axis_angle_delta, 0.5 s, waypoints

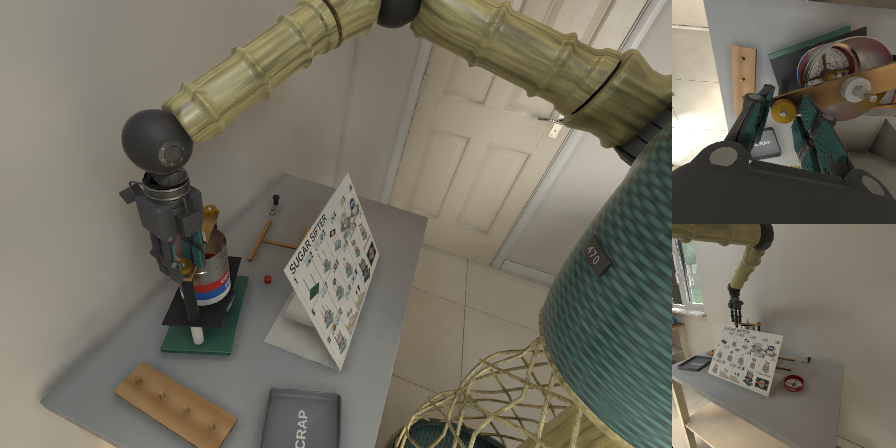R 809 52 265, 0 1 -100, -30 -95 -1, 35. Base. Camera 488 408 720, 12 -78 -61, -96 -26 14

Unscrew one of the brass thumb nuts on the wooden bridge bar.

position: -0.1 0.0 0.1; rotation: 0.00 0.00 -1.00 60.2
base: 0.0 0.0 0.0
